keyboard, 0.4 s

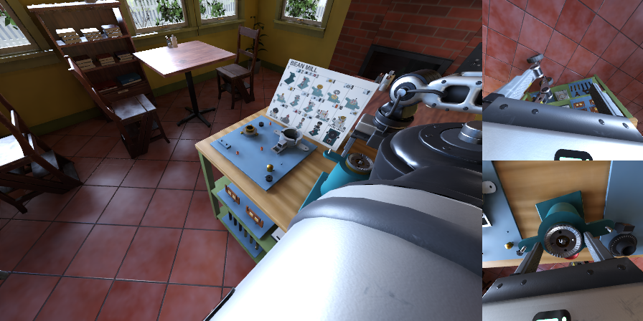R 345 365 343, 0 100 0, 76 0 -65, 80. L -392 337 -3, 0 100 0, -20 0 98, 110. Base. Head -42 47. Camera 1341, 0 73 68, 100 0 0

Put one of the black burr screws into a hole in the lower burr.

R> a28 r34 w16 q3
